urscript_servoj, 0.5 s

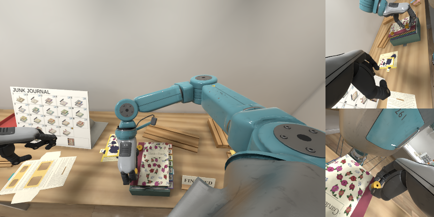R joints 85 42 -87 115 112 -72 -68, 327 -99 129, 0 0 -100, -72 70 0, 17, tips 15 29 124, 24 61 125, 6 61 125. L joints 87 30 -70 75 104 -76 -48, 548 102 202, 0 0 -100, -1 100 0, 20, tips 17 -22 106, 17 -71 108, 6 -43 74. Torso joints 293. Base. Head -43 40. Camera 136 -58 558, 56 -52 -64, -68 -73 0
servoj([1.4765, 0.7276, -1.5270, 2.0118, 1.9632, -1.2640, -1.1864]) # right
rq_move(209) # right
set_thumb([0.015, 0.029, 0.124]) # right
set_index([0.024, 0.061, 0.125]) # right
set_middle([0.006, 0.061, 0.125]) # right
servoj([1.5148, 0.5263, -1.2173, 1.3123, 1.8148, -1.3294, -0.8398]) # left
rq_move(202) # left
set_thumb([0.017, -0.022, 0.106]) # left
set_index([0.017, -0.071, 0.108]) # left
set_middle([0.006, -0.043, 0.074]) # left
set_torso([0.293])
set_base([0.000, 0.000, 0.0000])
set_head([-0.7499, 0.7006])

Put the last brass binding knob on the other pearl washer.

servoj([1.4729, 0.7265, -1.5271, 2.0081, 1.9606, -1.2640, -1.1896]) # right
rq_move(248) # right
set_thumb([0.016, 0.039, 0.122]) # right
set_index([0.023, 0.057, 0.124]) # right
set_middle([0.006, 0.056, 0.123]) # right
rq_move(201) # left
set_thumb([0.017, -0.022, 0.107]) # left
set_middle([0.006, -0.044, 0.074]) # left
set_base([0.000, 0.000, 0.0004])
set_head([-0.7486, 0.7006])
